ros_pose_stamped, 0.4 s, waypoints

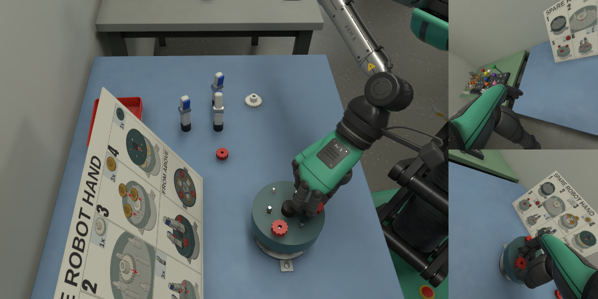R 495 -137 109, -1 -1 -100, 99 -11 -1, 17, tips 15 30 124, 25 62 126, 6 61 125, -10 40 58, -21 40 53. L 543 178 241, 0 0 -100, -100 0 0, 96, tips 15 12 123, 21 -106 124, 4 -106 125, -12 -107 122, -28 -104 102. Base. Camera 849 8 686, -42 -46 -78, -75 66 2
right_pose: {position: {x: 0.4945, y: -0.1374, z: 0.1088}, orientation: {x: 0.745, y: 0.667, z: -0.004, w: 0.000}}
right_gripper: {position: 0.0168}
right_thumb: {thumb_x: 0.0148, thumb_y: 0.0298, thumb_z: 0.1240}
right_index: {index_x: 0.0247, index_y: 0.0616, index_z: 0.1258}
right_middle: {middle_x: 0.0057, middle_y: 0.0615, middle_z: 0.1248}
right_ring: {ring_x: -0.0095, ring_y: 0.0404, ring_z: 0.0583}
right_little: {little_x: -0.0210, little_y: 0.0398, little_z: 0.0530}
left_pose: {position: {x: 0.5427, y: 0.1777, z: 0.2413}, orientation: {x: 0.707, y: -0.707, z: 0.000, w: 0.001}}
left_gripper: {position: 0.0960}
left_thumb: {thumb_x: 0.0151, thumb_y: 0.0120, thumb_z: 0.1231}
left_index: {index_x: 0.0211, index_y: -0.1057, index_z: 0.1242}
left_middle: {middle_x: 0.0040, middle_y: -0.1062, middle_z: 0.1253}
left_ring: {ring_x: -0.0125, ring_y: -0.1069, ring_z: 0.1215}
left_little: {little_x: -0.0281, little_y: -0.1044, little_z: 0.1022}
base: {forward: 0.0000, left: 0.0000, turn_left: 0.000}

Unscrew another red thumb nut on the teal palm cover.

right_pose: {position: {x: 0.4929, y: -0.1370, z: 0.1091}, orientation: {x: 0.442, y: 0.897, z: 0.000, w: 0.000}}
right_gripper: {position: 0.0019}
right_thumb: {thumb_x: 0.0179, thumb_y: 0.0544, thumb_z: 0.1150}
right_index: {index_x: 0.0218, index_y: 0.0471, index_z: 0.1204}
right_middle: {middle_x: 0.0055, middle_y: 0.0507, middle_z: 0.1200}
right_ring: {ring_x: -0.0101, ring_y: 0.0413, ring_z: 0.0567}
right_little: {little_x: -0.0208, little_y: 0.0403, little_z: 0.0518}
left_pose: {position: {x: 0.5427, y: 0.1780, z: 0.2416}, orientation: {x: 0.707, y: -0.707, z: 0.000, w: 0.000}}
base: {forward: -0.0001, left: 0.0000, turn_left: 0.000}
